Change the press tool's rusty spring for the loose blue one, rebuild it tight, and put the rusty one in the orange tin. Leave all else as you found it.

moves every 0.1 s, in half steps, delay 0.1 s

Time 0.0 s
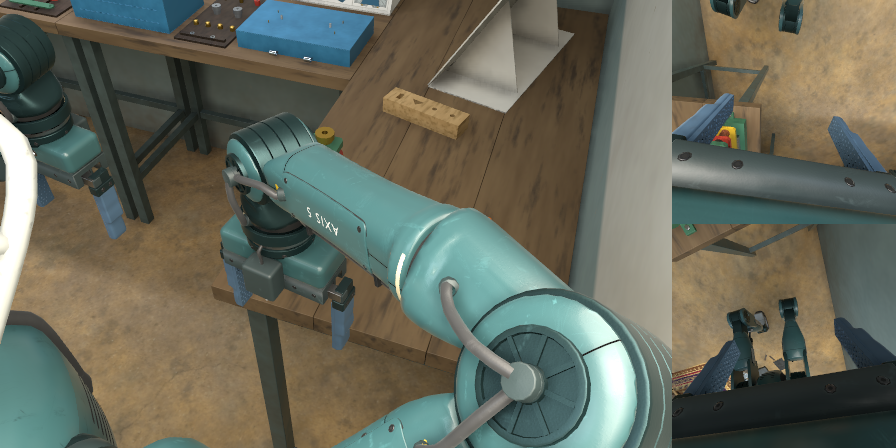C545 R482635350500600500588500453110e521564287 L414629386500600501412500548110e343588404

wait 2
B500502498
B500504495
B501506492
B501508490
B501510488
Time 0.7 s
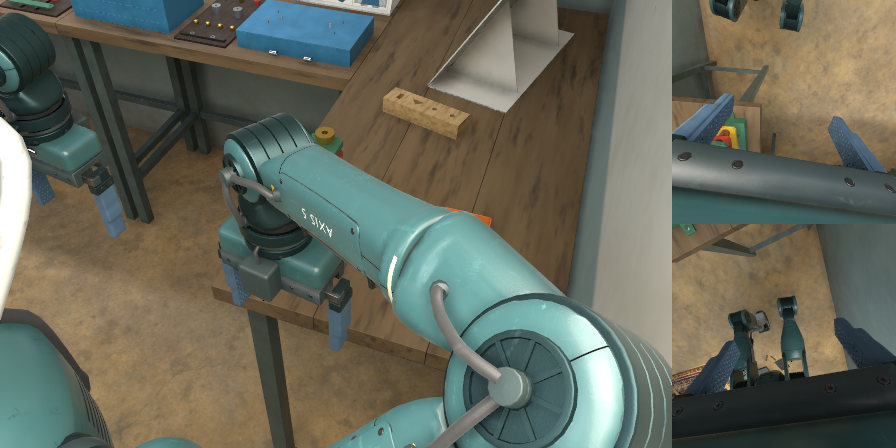C545 R481635349500600501587500451110e519564286 L414629387500600501413500550110e343588407

B501512486
B502513483
B502515481
B502517479
B502519477
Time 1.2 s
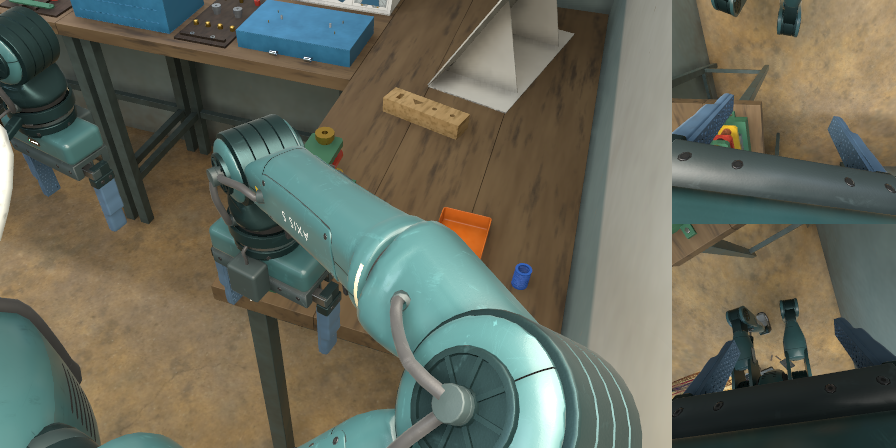C545 R478635349500600501584500445110e512564284 L414629391500600501417500555110e344588415

B502521474
B502523472
B503524470
B503525468
B504527466
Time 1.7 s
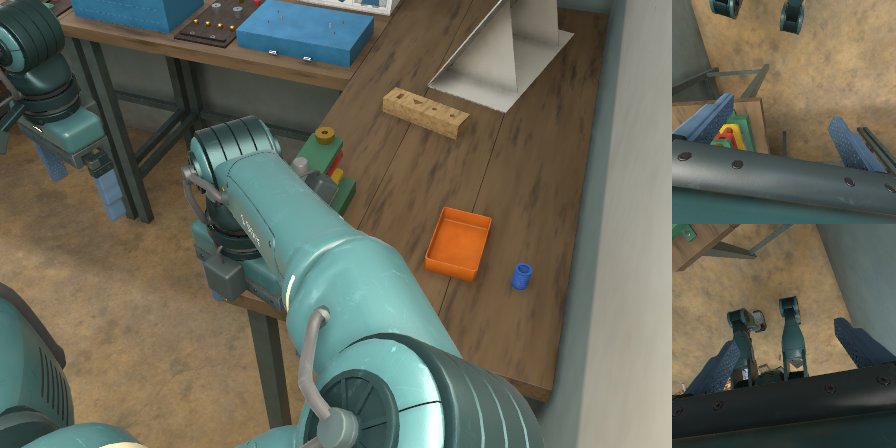C545 R473634349500600501578500437110e500564280 L414629397501600501423500564110e347588429

B504529464
B504530463
B504531461
B504533460
B504534458
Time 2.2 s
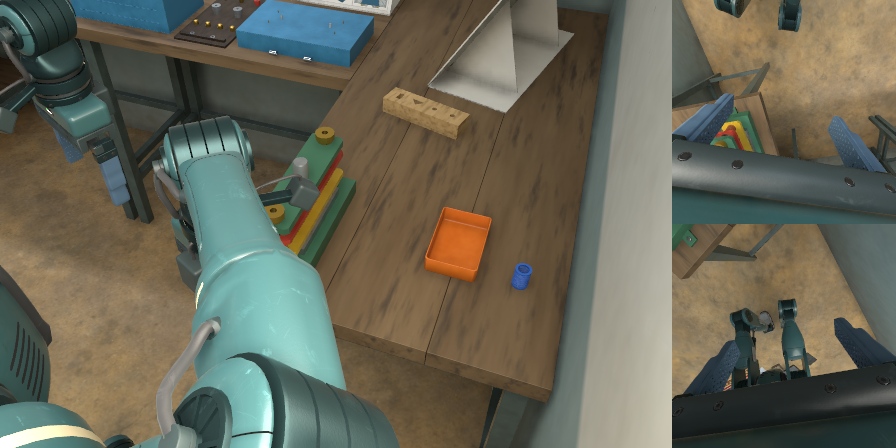C545 R467635350500600501568500427110e484564278 L415629406501600501433500574110e353588446

B505535456
B505536455
B505537454
B505538453
B505539452
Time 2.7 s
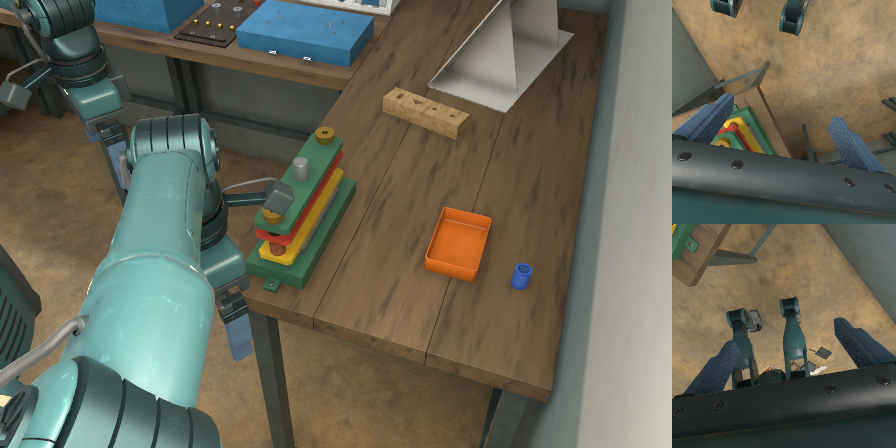C545 R459634351501600500555500417110e465564278 L418629415501600500446500584110e363588465

B505540451
B506540450
B506540449
B506541449
B506542448
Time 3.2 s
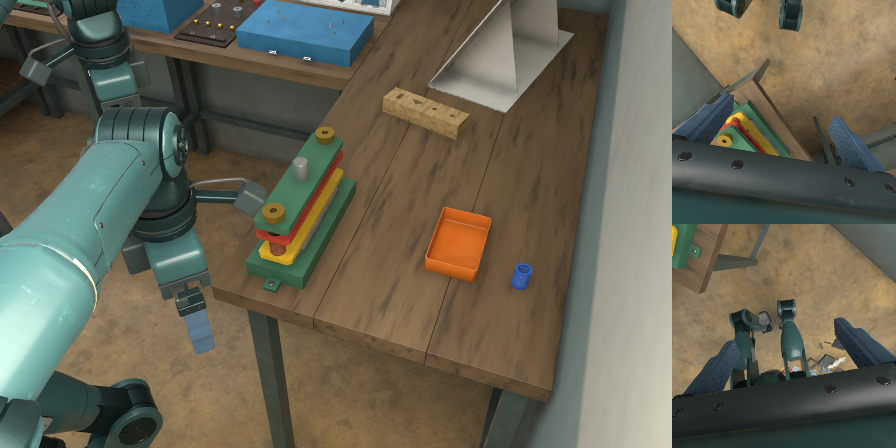C545 R452635355501600500539500408110e444564282 L423629425501600500462500592110e378588484

B506542448
B506542448
B506542448
B506542447
B506542447
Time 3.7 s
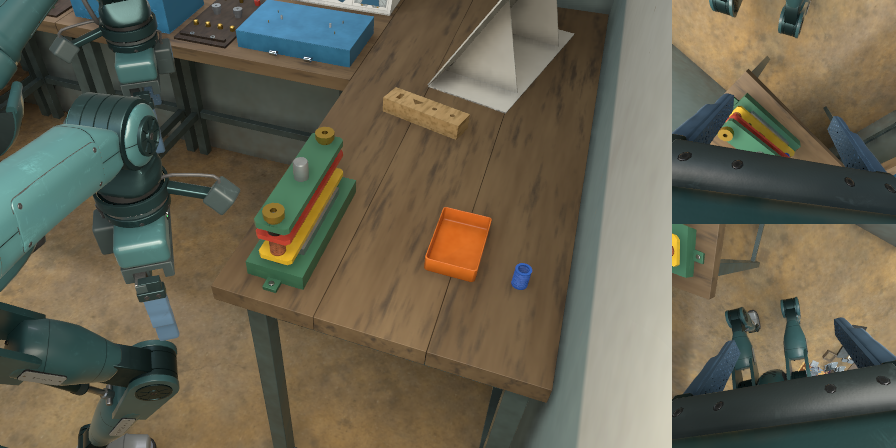C545 R445634360501600500521500402110e423564290 L429629435501600500480500598110e397588501

B506542448
B506541448
B506541449
B505541449
B505541450
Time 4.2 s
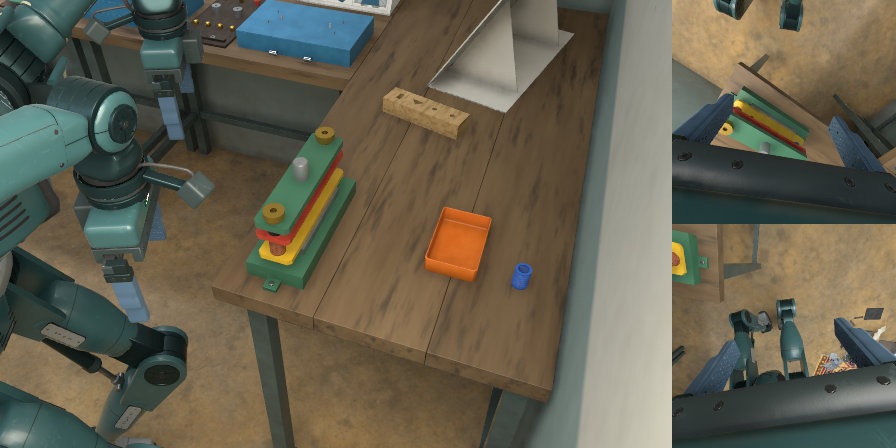C545 R439635366501600500502500400110e404564301 L438629442501600500499500600110e419588514

B505540451
B506539452
B506538452
B505537453
B505536455
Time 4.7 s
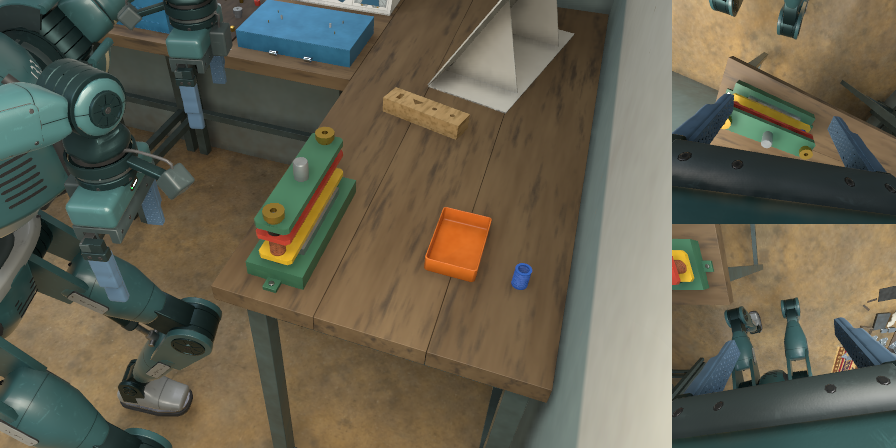C545 R435635373501600500484500401110e389564315 L447629448501600500517500599110e441588522

B505535456
B504534457
B504533459
B504532461
B504531462
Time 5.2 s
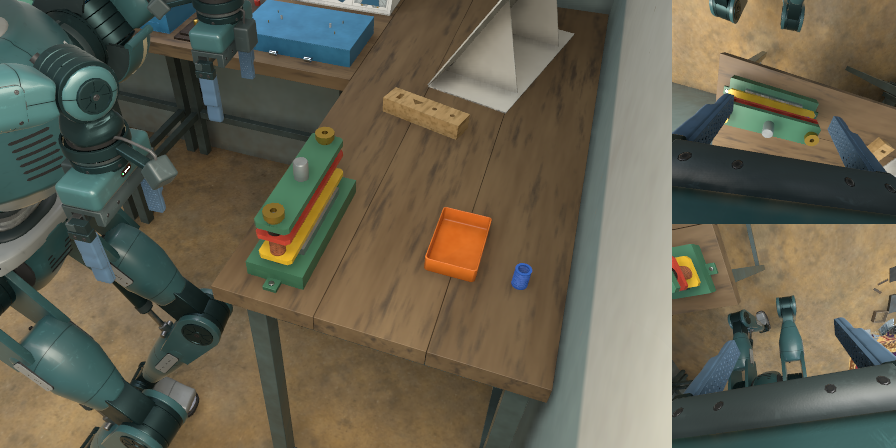C545 R432634379501600500469500405110e378564329 L455629452501600500532500595110e461588525

B504529464
B503527466
B503526468
B503525469
B503523471
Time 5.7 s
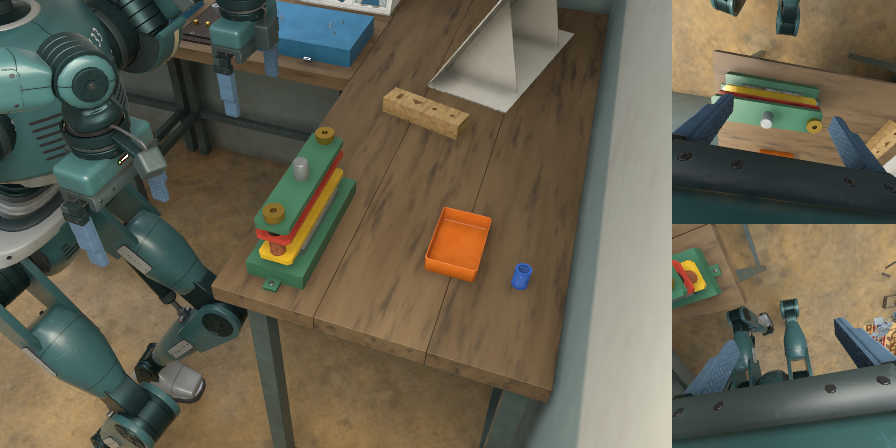C545 R430634385501600500458500409110e370564342 L463629454501600500543500590110e477588526

B503521473
B502519476
B502518478
B502516480
B502514483
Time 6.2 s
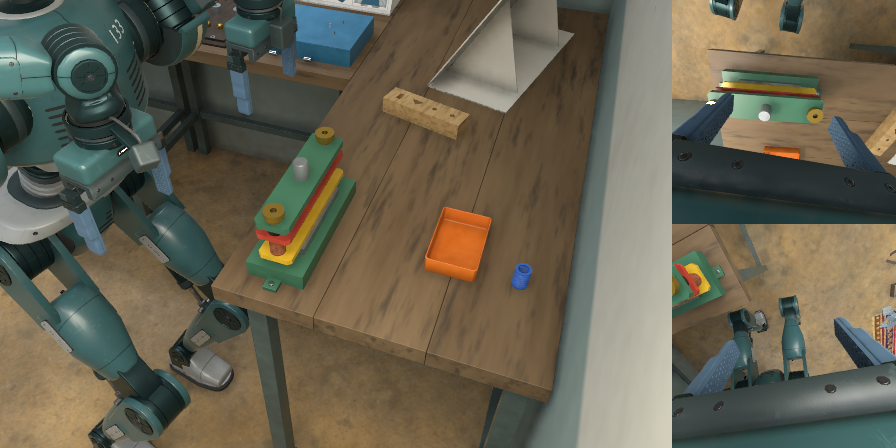C545 R430634389501600500450500413110e366564351 L468629454501600500551500586110e489588525

B501512485
B501510487
B501509489
B500507492
B500504495
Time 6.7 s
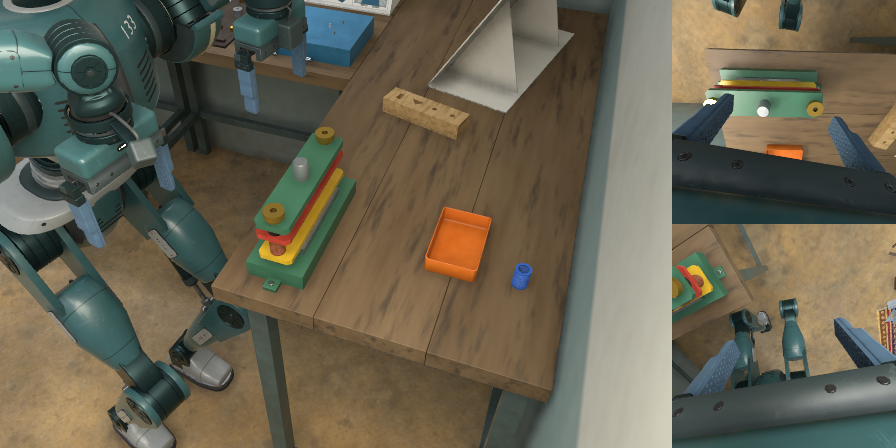C545 R429635391500600500446500416110e364564356 L471629455501600500555500584110e494588524

B500502497
hold
hold
hold
hold
hold
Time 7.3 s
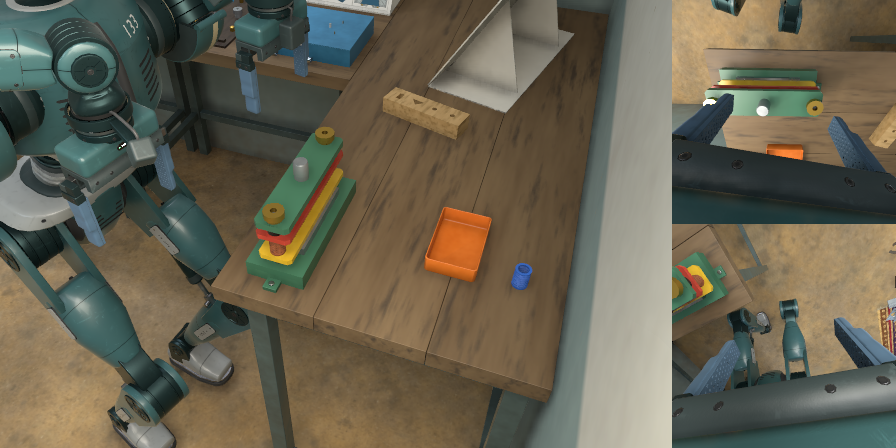C545 R429635391500600500446500416110e364564357 L471629455501600499555500583110e495588524

hold
R500498496500504500500
R498496489499508498500
R497494483499514498500
R494492478500520496500
R492488470500528496500
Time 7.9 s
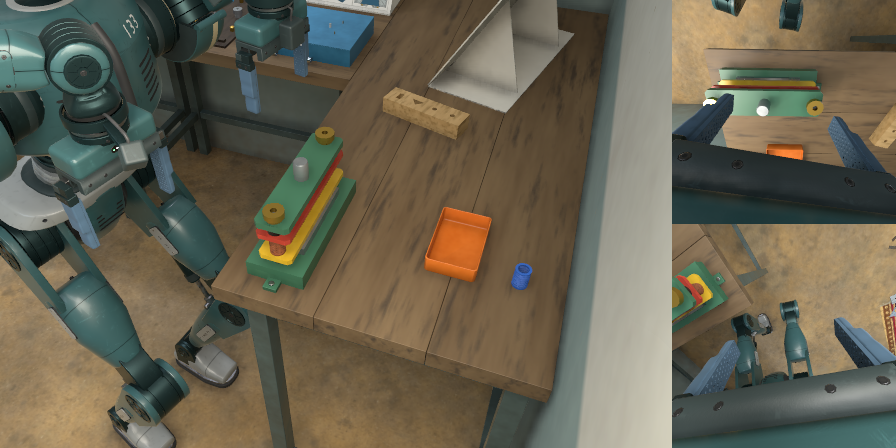C545 R429633388502600499438501422110e361565356 L471629455501600499555500583110e495588524

R490484464499534494500e460500503
R487482459500540493500e454500504
R485482455502546492500e448506503
R480482451504552491500e444512500
R476480447504556491500e440518501
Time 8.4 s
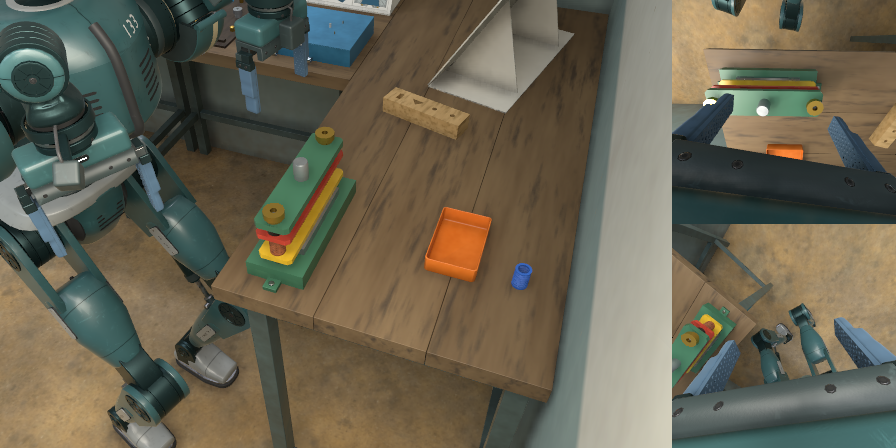C545 R425629377509600499413507451110e348566357 L471629455501600499555500583110e495588524

R473480446506558490500e437522500
R469484448509562488500e434528499
R468488449513564487500e433536498
R465492453518566487500e435544497
R467496457521568488500e440550496
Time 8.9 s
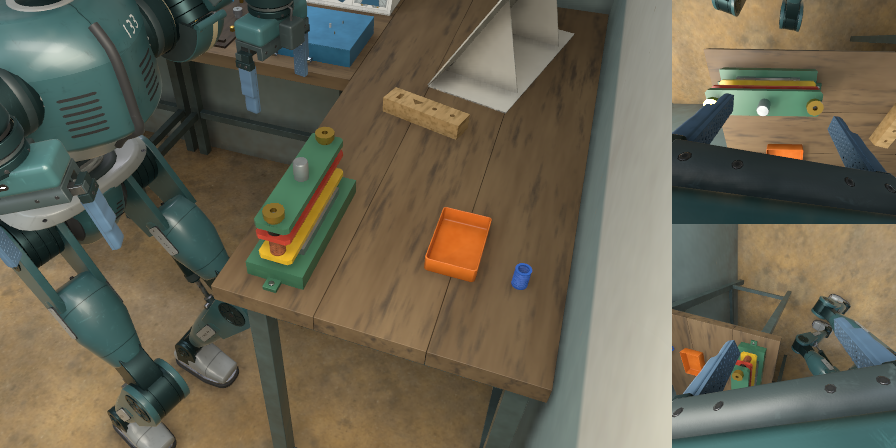C545 R417625363520598502402519507110e331575356 L471629455501600499555500583110e495588524

R470500462525568487500e446556495
R472506468529566490500
R476510475533564492500
R484516481535562493500
R493520488539558495500e480578482
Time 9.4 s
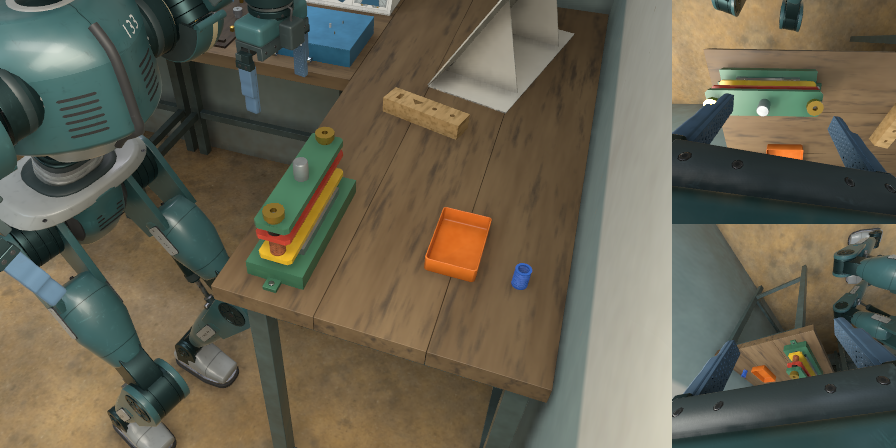C545 R410627356533594513427517566110e319592354 L471629455501600499555500583110e495588524

R501522497541554499500e491580477
R509524507543550502500e504580475
R517524513543546505500e517572474
R527524521540540509500e529568471
R533520529538536513500e540564469
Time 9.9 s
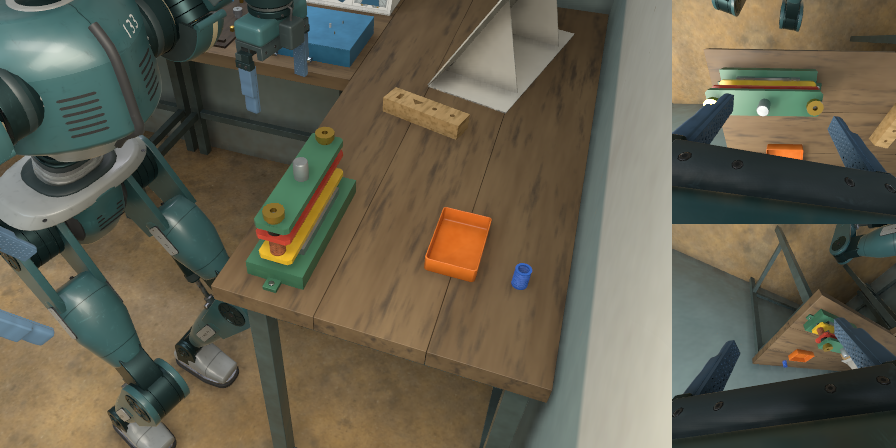C545 R413633358541586530462485592110e321612347 L471629455501600499555500583110e495588524

R538518536535532516500e552556469 Le500500500
R541514541533528520500e560542467
R545510548530526524500e571530467
R544508551524524528500e578520470
R538504549516522528500e576508476
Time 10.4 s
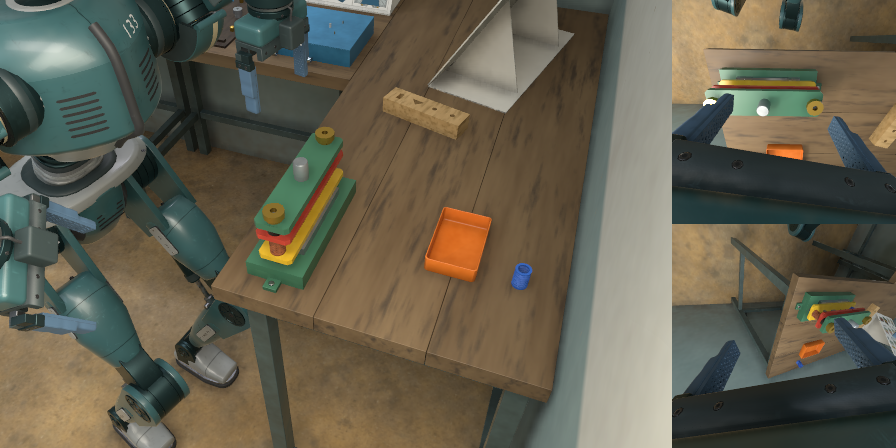C545 R424637369535583544492456589110e337623339 L471629455501600500555500583110e495588524

R537502550510520529500e576492478
R533504548506520529500e576486483
R529502545499522531500e573474487
R525502543494522529500e569466491 Le498496501
R521500539490522527500e563456497
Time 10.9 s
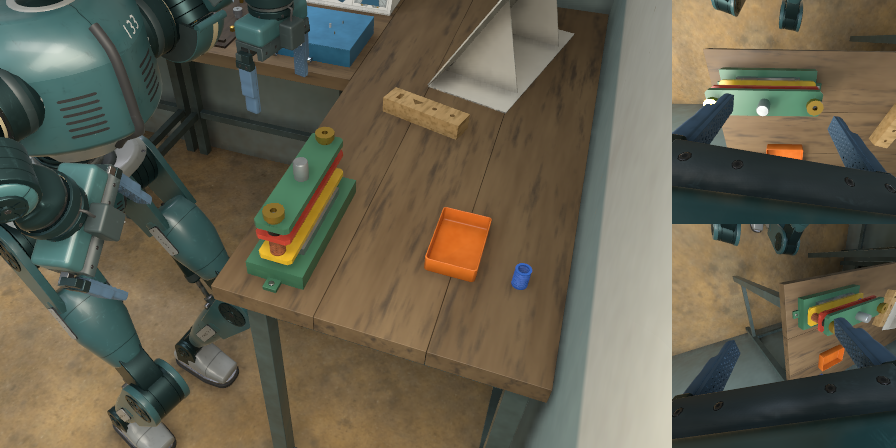C545 R433637382520589541521455587110e357618335 L471629454501600500555500583110e495587524

R517502532488522526500e561458501
R515502526484524524500e556454504
R512502521482524520500e549450508
R507502517481522518500e541450511
R506502510481522516500e536452514
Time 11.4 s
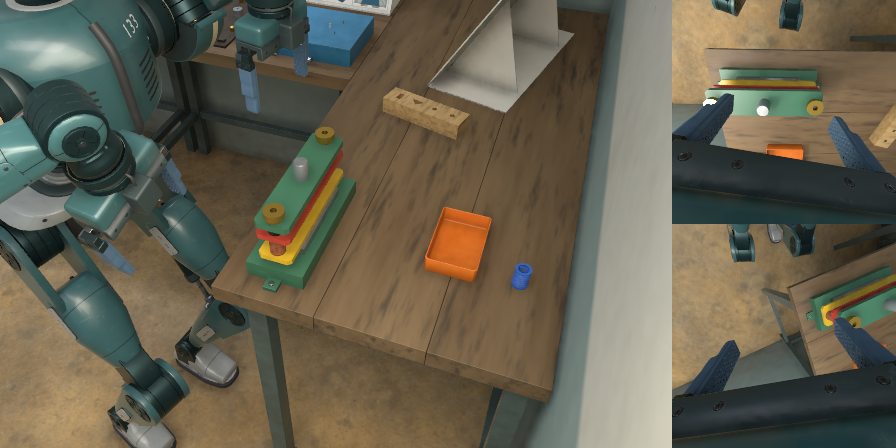C545 R436638388508597524547475585110e370606336 L471629455501600500555500583110e495587524

R506502506480522514500e531454514
R505500504481522511500e527458514
R504498502482520508500
R502498499482516506500e517466513
R501500497486514504500
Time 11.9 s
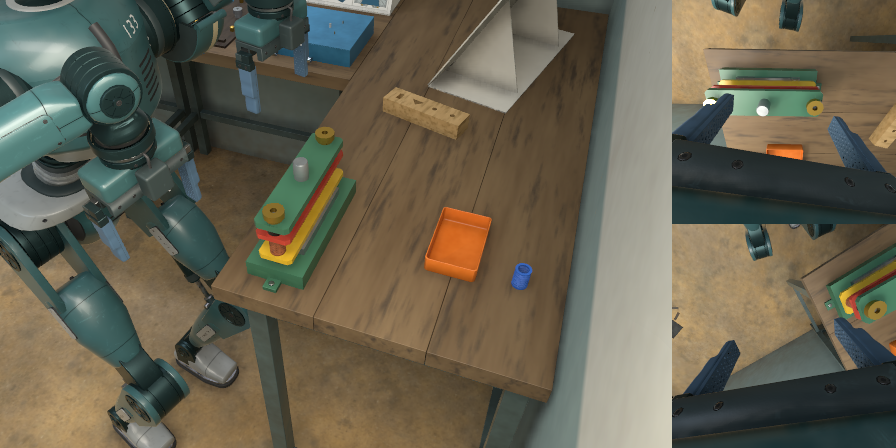C545 R437638389502600507563494577110e377595340 L471629455501600500555500583110e495587524

R501500497490512503500e509476511
R501500497492508502500
R502498499494504501500
hold
R500500500500502500500
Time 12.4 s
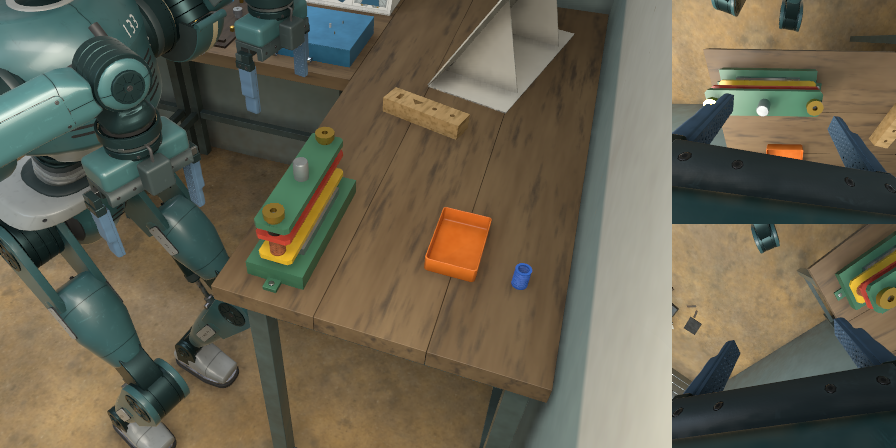C545 R438638388500600500568500573110e379591341 L471629455501600500555500583110e495587524

hold
hold
R512504509500508500460 L508508505500502500460
R528510523500518500460 L519520512500506500460
R552516544498534501460 L539540523500512500460
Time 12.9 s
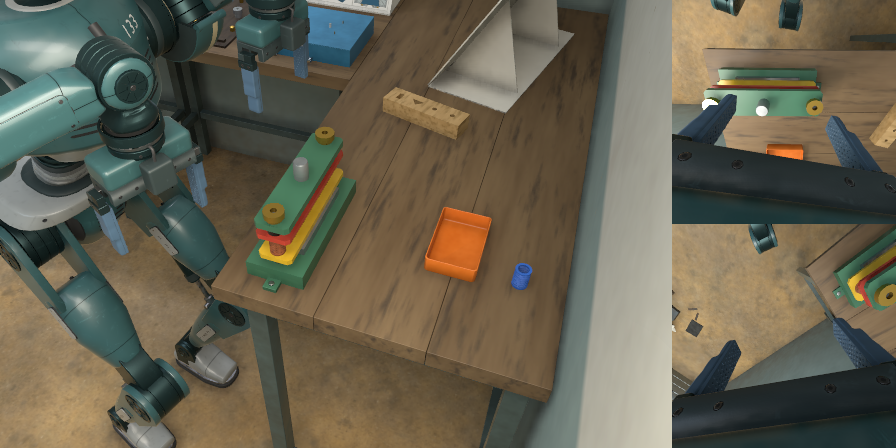C545 R440639390500600500573500568098e382591342 L473631456501600499557500582095e495589526

R571522560499548503460 L553554531501516502460
R581526570501558502463e592478553 L561562536501518502466
R582528572500560500500 L558558535500516500500
R581526570499560498500 L541544527500512500500
R576524566500554500500 L526526517500508500500
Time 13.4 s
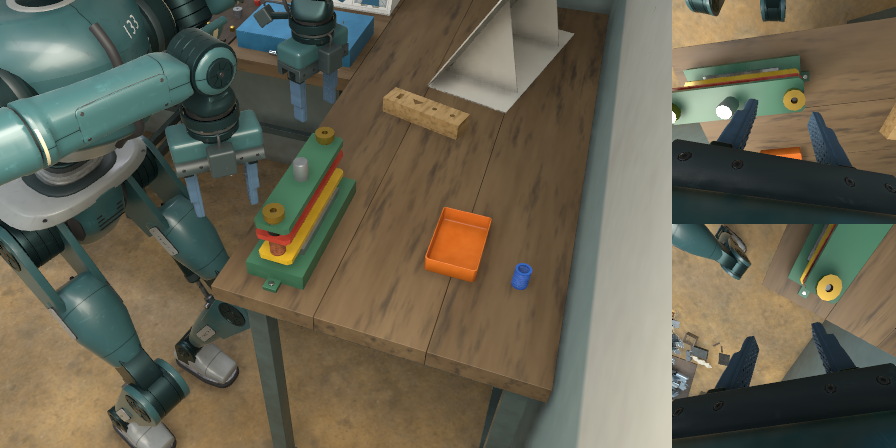C545 R460645408499600500597501525053e405586356 L486645464499600500567500574052e495601537

R557518550502540499500 L514512508
R536512530501526497500 L506504503499502498500
R518506515501514497500
R509502507500506500500
hold
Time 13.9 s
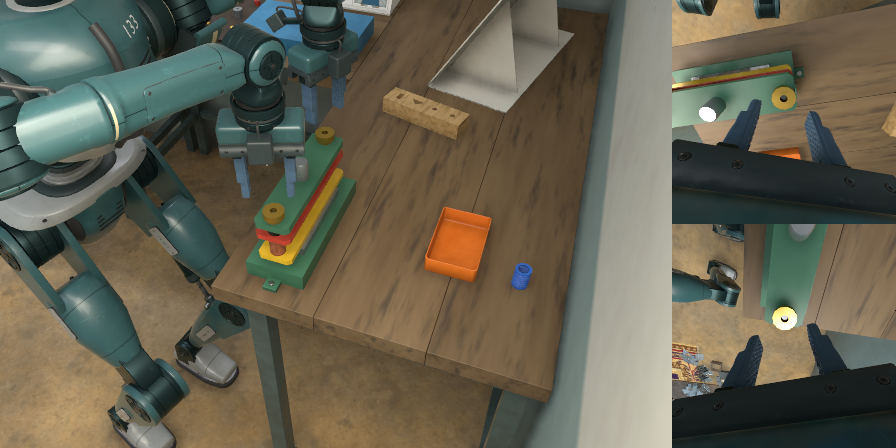C545 R469648416500600500600500503052e414586364 L488646465500600500569500572052e495602539

hold
hold
R500508500 L500514500
R501518502 L500530500
R500532504 L498548501
R500544504500498500500 L497558499
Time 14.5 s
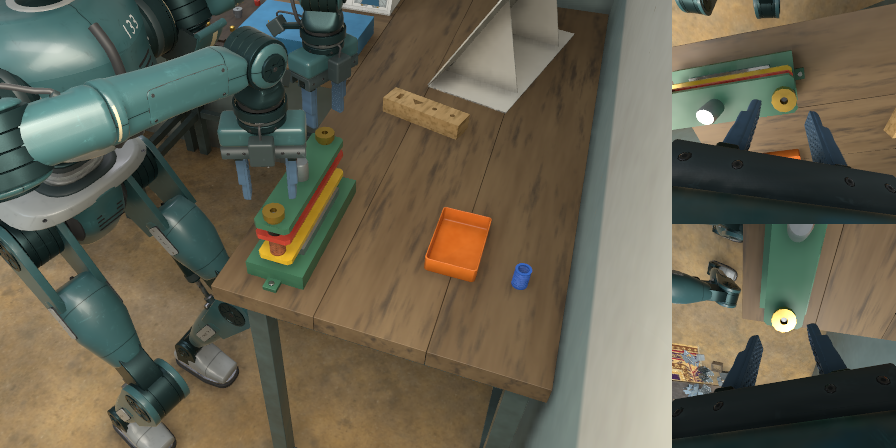C545 R469651416500600500600500503052e415588364 L488651465500600500569500572052e495605539

R500548504 L497550499
R501544502 L500532500503500501470e503504501
R500530500 L500514500
R500520500 L500504500500500500500
hold
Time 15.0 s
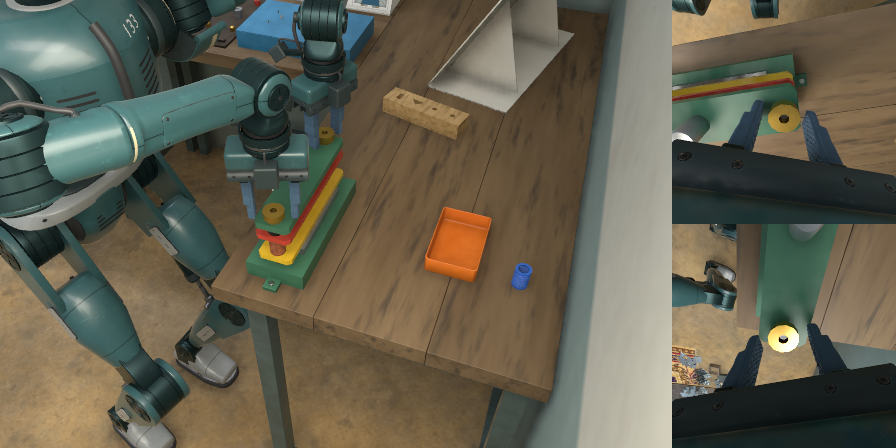C545 R469661417499600500600501504052e417592364 L488660464500600501569500572037e496607539

L500500500
hold
R500500500499500498469
hold
hold
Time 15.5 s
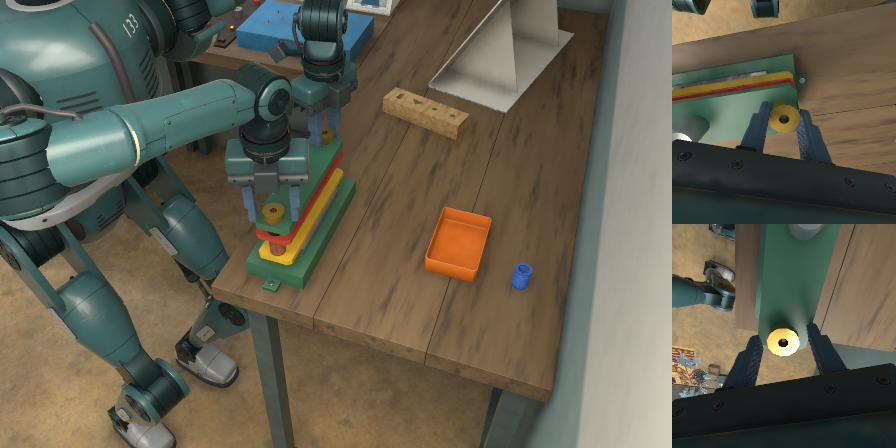C545 R469662417500600500600500504043e417592364 L488660465500600500569500572031e496607539

hold
hold
hold
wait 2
R500500500502456499500 L500500500500458500500
R500500500502412499500 L500500500500414500500
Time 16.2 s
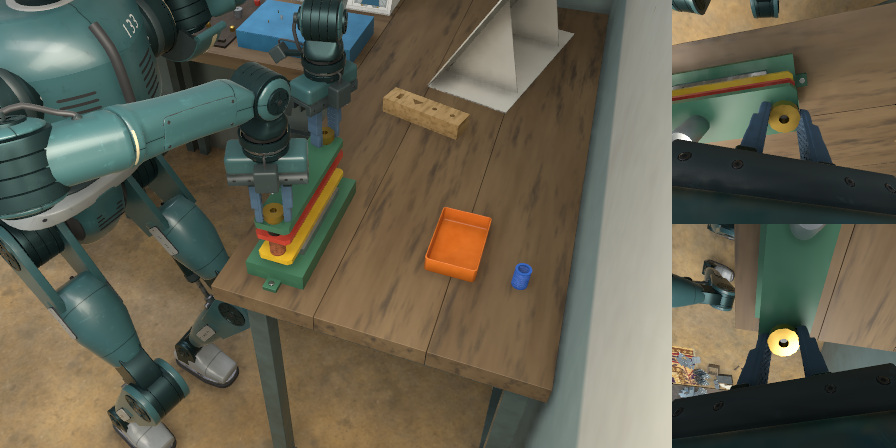C545 R469662417500600500600500507031e417593363 L488660465500600500567500574031e496607539

R500500500502394499500 L500500500502392499500
R500500500502394499500 L499500498502392499500e499490498
R499500498502392499500 L499500498502392499500
R499500498502392499500e498512492 L499500498502392499500
R499500498502392499500 L499500498502392499500
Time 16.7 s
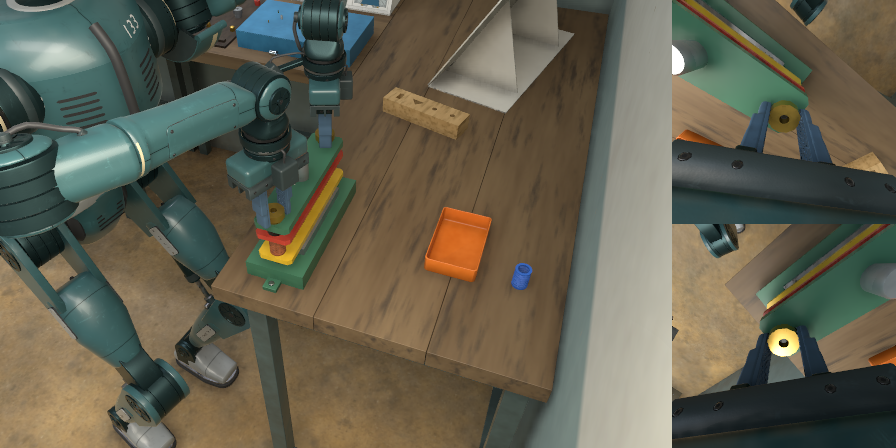C545 R470662417500600499552501585031e418598362 L488660465500600499478500598031e495606539

R499500498502392499500 L499500498504392500500
R499500498503392498500 L499500498504392500500e501488497
R499500498503392498500 L499500498503392501500
R498500497502392499500 L499500498503392501500
R498500497503392501500 L499500498503394501500
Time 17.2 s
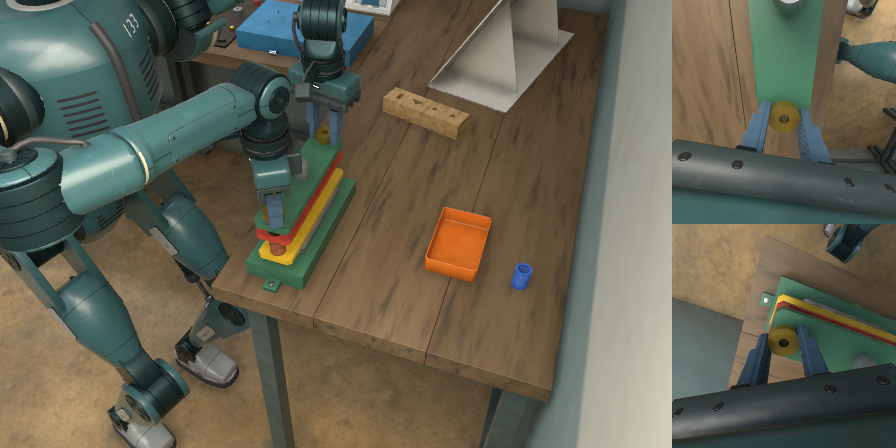C545 R470662417501600500459501591031e419602361 L488660465500600500407500537031e495604539

R498500497503392501500 L501500497503392501500e500490496
R498500497502392499500 L501500497502392499500
R500500496502392499500e497508495 L501500497502392499500
R500502496500392500500 L501500497502392499500
R500502496500394500500 L501500497502392499500e498486497
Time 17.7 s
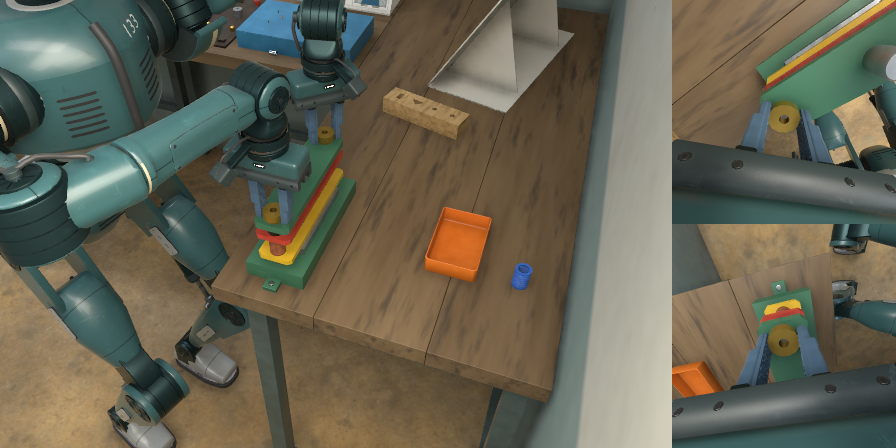C545 R469661417501600500401500517031e419605360 L488660465500600500417500444031e495603539

R500502496500394500500 L502500499502392499500
R500502496500392500500 L502500499503392501500
R500502496502392499500 L502500499504392500500
R501502495502392499500 L502500499504392500500
R501502495502392499500e498504497 L502500499503392498500e499486494
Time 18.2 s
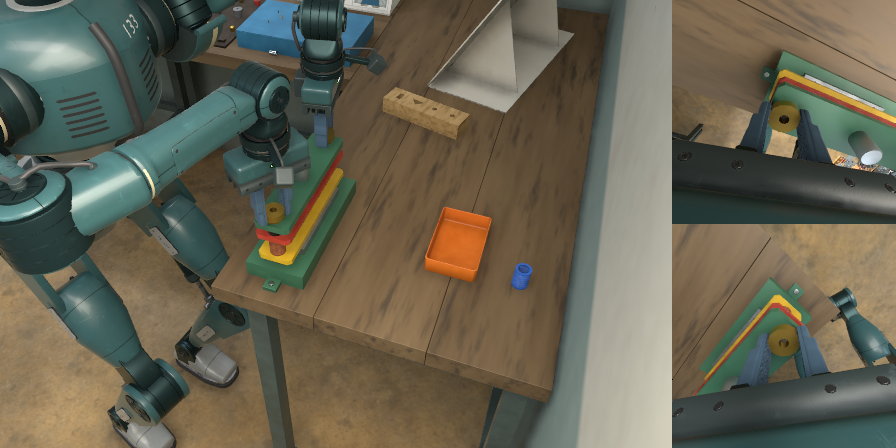C545 R469661417500600500431500428031e419608360 L488660465500600499500499400031e494601539

R501502495501392497500 L502500499503392498500
R501502495501392497500 L502500499504392500500
R501502495502394499500 L503500501503392501500
R502502496502400499500 L503500501503400501500e498488497
R501502497502436499500 L503500501503436501500
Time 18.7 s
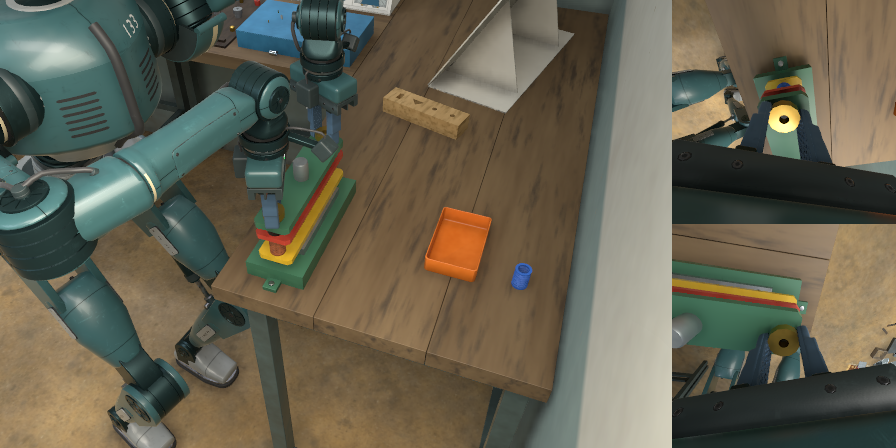C545 R469661417500600500520500402031e420610360 L488660465500600499582500443031e494598539

L503500501503474501500
R501502497502496499500
hold
hold
R501502497500502500511 L501500502503500501511
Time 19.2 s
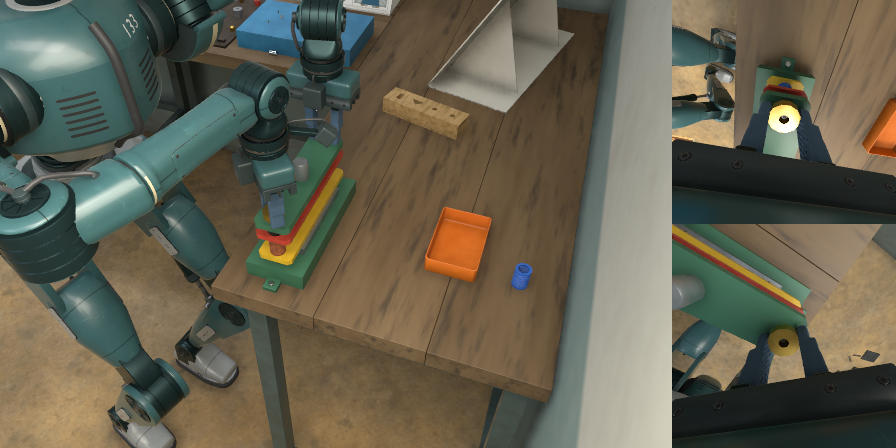C545 R469661417500600500539500408031e420610360 L488659464500600500592500461031e494598539

hold
L500500500501502502500
hold
R500500500500506500500 L500500500500508500500
R500500500500544500500 L500500500500544500500
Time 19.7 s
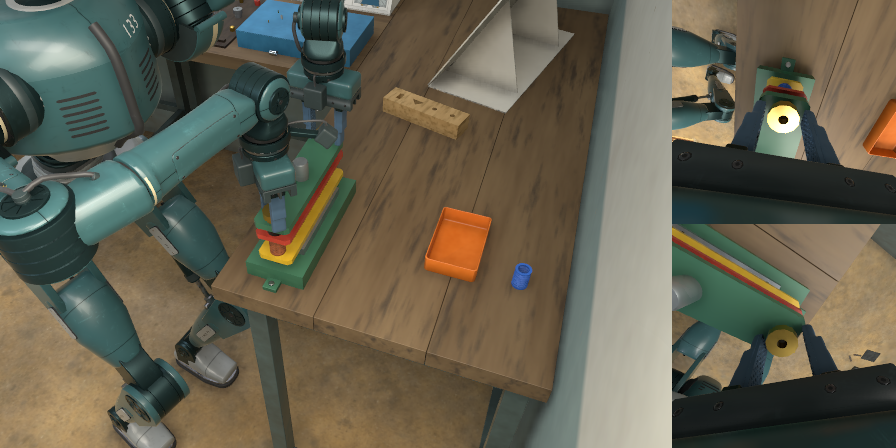C545 R469662417500600500538500408042e419610360 L488659465500600500592500460042e494598539

R500500500500584500500 L500500500500584500500
R500500500500604500500 L500500500498604501500
R500500500501608502500 L500500500498608501500e500504500
R500500500501608502500 L500500500498608501500
R500500500498608501500 L500500500500608500500
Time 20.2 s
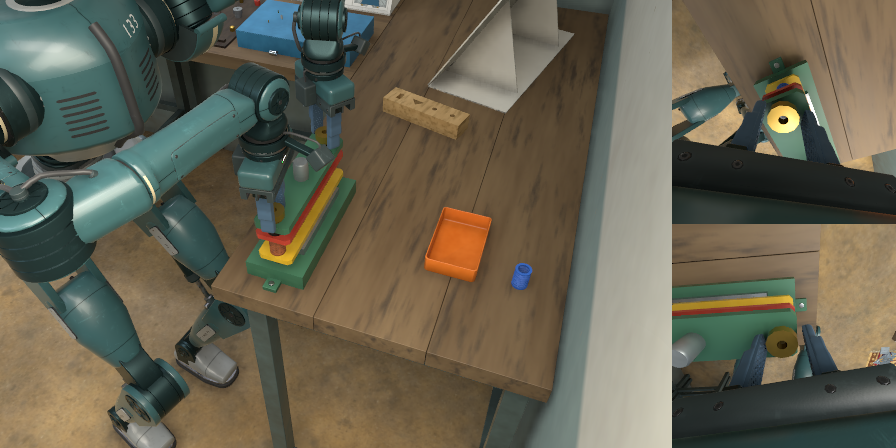C545 R469662417500600501462501408042e419609360 L488659465500600500536500407042e494600539

R500500500498608501500e499482503 L500500500500608500500
R501500502500610500500 L500500500498608501500
R500498500500610500500 L500500500498608501500
R500500500500608500500 L500500500498610501500e500504500
R500500500500608500500 L500500500498610501500
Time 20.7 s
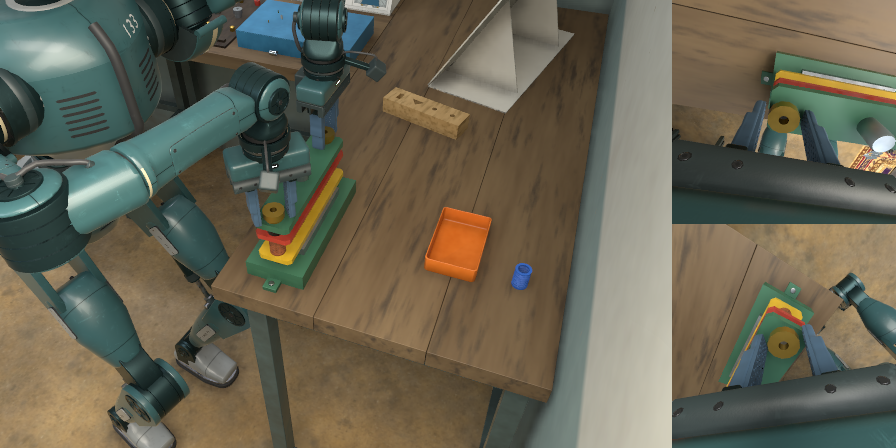C545 R469661417500600500402500481042e419605360 L488659465500600500443500418042e495602539

R500500500501608502500 L500500500498608501500
R500500500499608503500 L500502500500608500500
R500500500498608501500 L500500500500608500500e502502499
R500500500498608501500 L500500500498608501500
R500500500500608500500 L500500500498608501500
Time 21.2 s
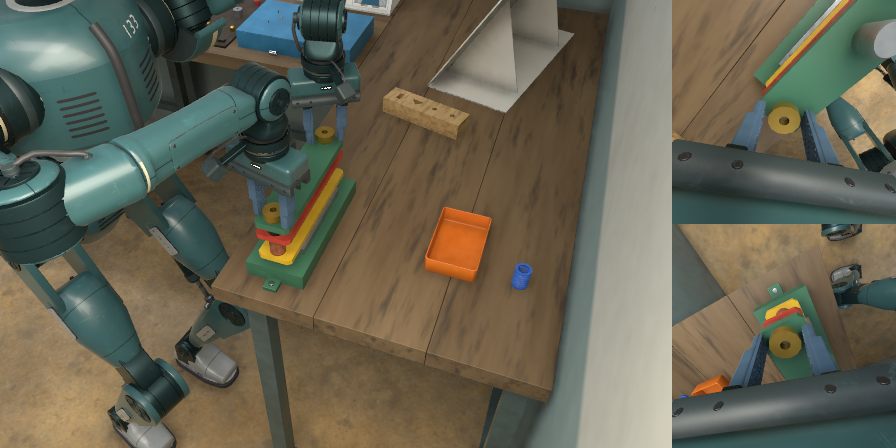C545 R469662417500600500429500570042e418602361 L488659465500600501400500502042e495603539

R500500500500610500500 L500500500498608501500e500504500
R500498500500610500500 L500500500498608501500
R500498500500608500500 L499500498498610501500
R501500502499608503500 L500500500500610500500
R500500500499608503500 L500500500500608500500e502502499
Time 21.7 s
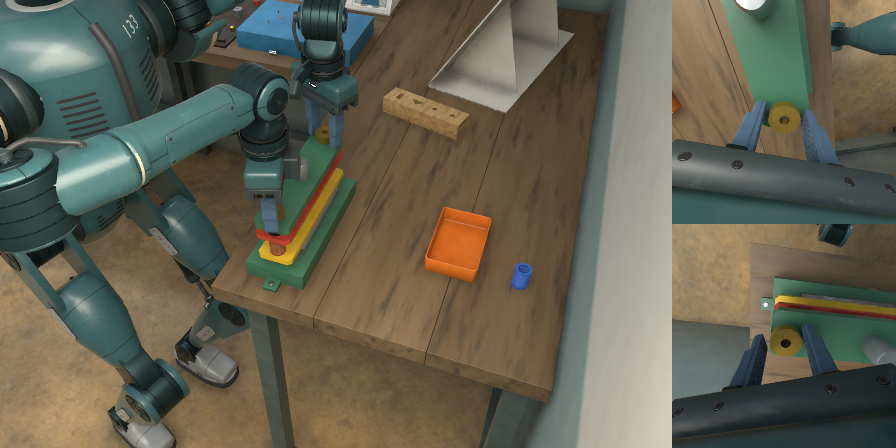C545 R469661417501600500519500598042e418599361 L488660465500600500447500585042e496606539

R500500500500608500500 L500500500498608501500
R500500500500608500500 L500500500498608501500
R500500500501608502500 L500500500500608500500
R501500502499610503500e497474511 L500500500500608500500e501500497
R500500500498610501500 L500500500498608501500
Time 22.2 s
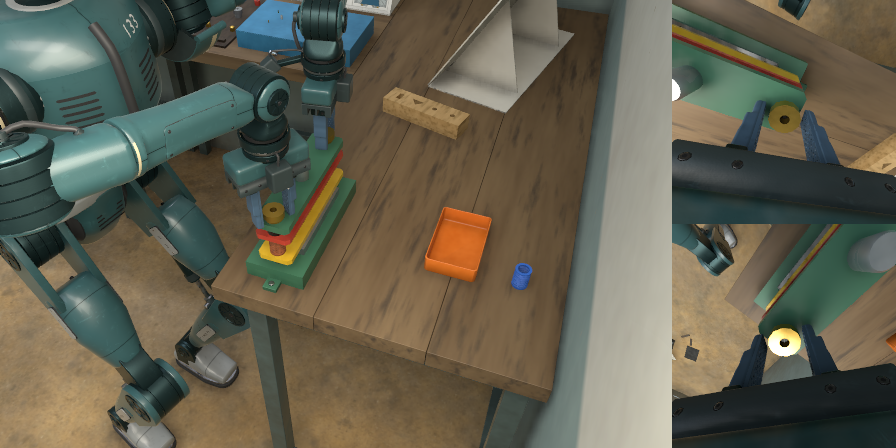C545 R469661417500600501592499538042e417594363 L488659465500600500540500592042e496607539

R500498500498608501500 L500500500498608501500
R500498500500600500500 L500500500500602500500
R500500500500564500500 L500500500500566500500
R500500500500526500500
L500500500500504500500
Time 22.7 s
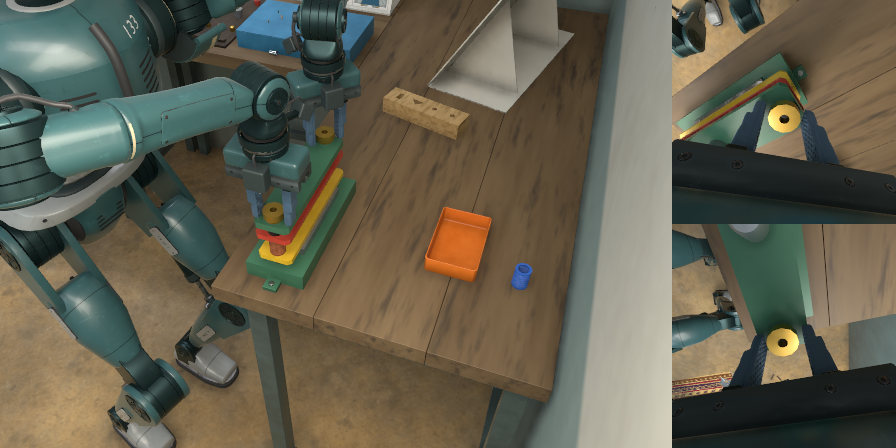C545 R469661417500600500593500463042e417589365 L488659465500600500593500537042e496608539

R500500500500500500480 L500500500500500500480
hold
hold
hold
hold
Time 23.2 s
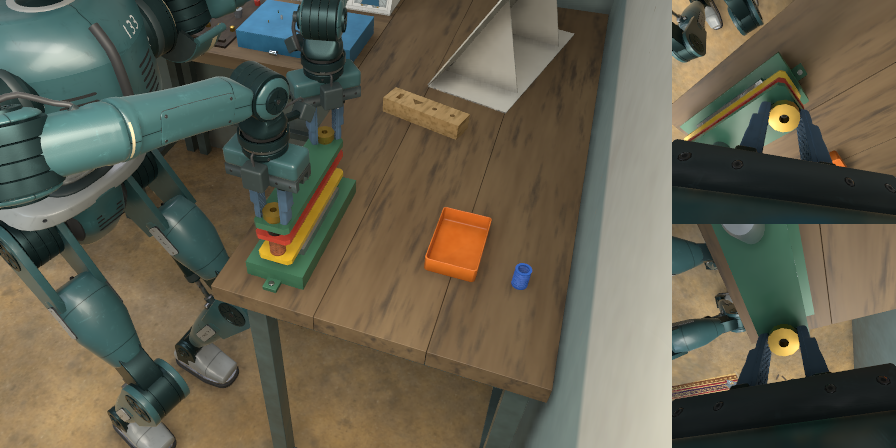C545 R469661417500600500592500462031e417589365 L488659465500600500593500537031e496608539

hold
R502500499500456500500 L500502500500456500500e498490501
R502500499502412499500 L500500500502412499500
R502500499502392499500 L500500500502392499500
R500500500502392499500 L498500501502392499500
R500500500502392499500 L498500501502392499500e499494498
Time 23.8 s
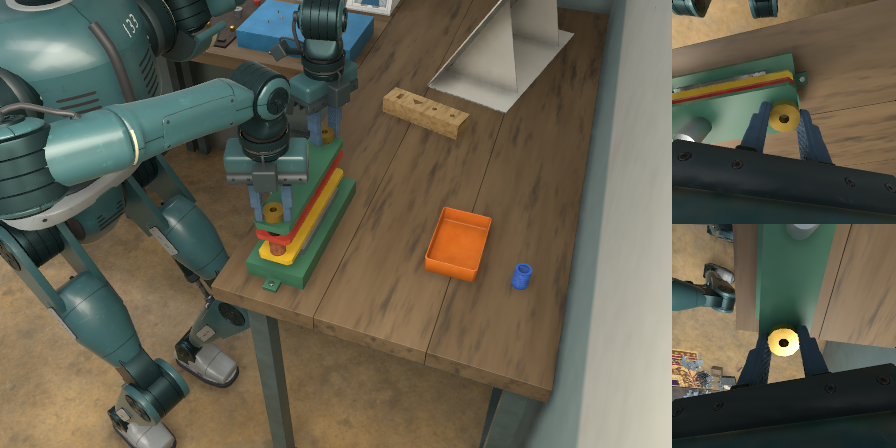C545 R469661417500600500598500521031e417594363 L488659465500600500556500583031e496607539

R500500500502392499500 L498500501503392501500
R499502498502390499500 L497500499503392501500
R499502498502390499500 L499500498503392501500e500488496
R499502498502392499500 L499500498503392501500
R499502498503392498500e499512494 L499500498503390501500
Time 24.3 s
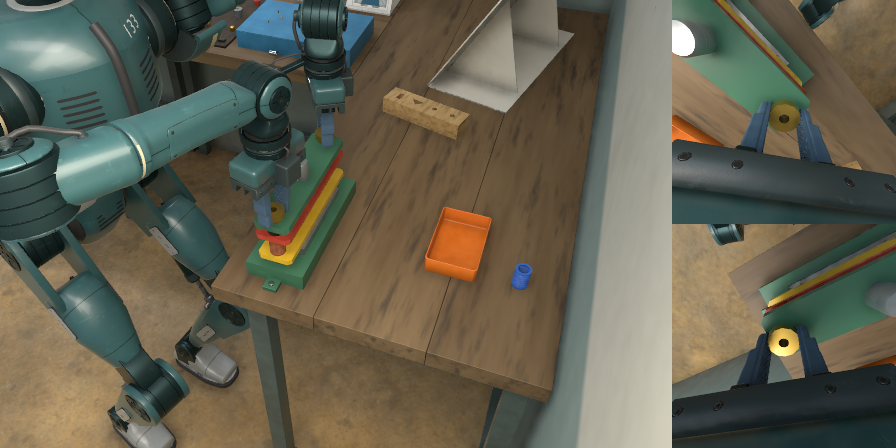C545 R470661417500600499537501593031e418599362 L488659465500600499463501593031e495605540

R499502498503392498500 L499500498503392501500
R499502498502392499500 L499500498503392501500
R498502497502390499500 L499500498503392501500e500490496
R498502497502390499500 L499500498503390501500
R498502497502392499500 L501500497503390501500
